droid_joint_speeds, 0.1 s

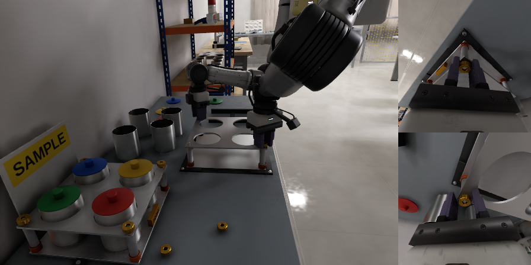R joints 10 -10 -17 92 -7 -105 172, 444 -63 97, 0 0 -100, -43 90 0, 33. L joints 56 49 -116 128 37 -69 -151, 244 204 99, 0 0 -100, 91 41 0, 23. Torso joints 536. Base. Camera 421 908 471, 3 -91 -42, -100 0 -5

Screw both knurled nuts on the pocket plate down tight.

[0.09, 0.26, -0.29, 0.00, 0.34, -0.03, -0.77, 0.65, 0.00, -0.01, 0.00, -0.01, 0.00, 0.00, 0.00, 0.99, 0.003, 0.000, 0.000, 0.00]
